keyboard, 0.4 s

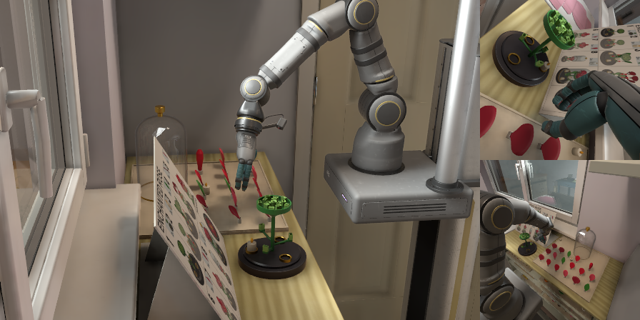R 15 579 1319, -12 99 9, -15 7 -99, 28, tips 13 19 105, 18 59 105, 4 60 105. Base. Camera 711, 0 37 93, 100 -1 0

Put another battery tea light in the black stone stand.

> a73 f15 w9 k2 q6 j14 x1
